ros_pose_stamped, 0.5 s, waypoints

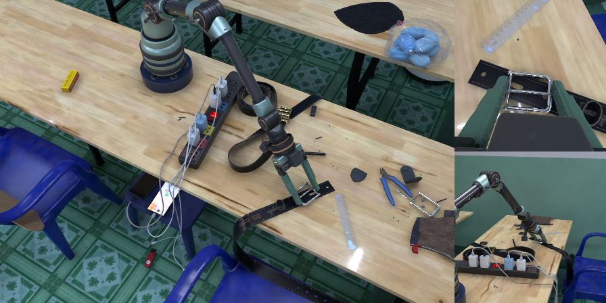R 617 -216 499, 62 -22 -75, -33 -94 0, 57. Camera 818 -879 1596, -34 50 -80, 86 51 -5
pose: {position: {x: 0.6174, y: -0.2156, z: 0.4987}, orientation: {x: 0.922, y: -0.160, z: 0.348, w: 0.058}}
gripper: {position: 0.0568}

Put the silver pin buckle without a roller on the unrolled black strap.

pose: {position: {x: 0.6148, y: -0.2147, z: 0.5061}, orientation: {x: 0.922, y: -0.160, z: 0.348, w: 0.058}}
gripper: {position: 0.0718}
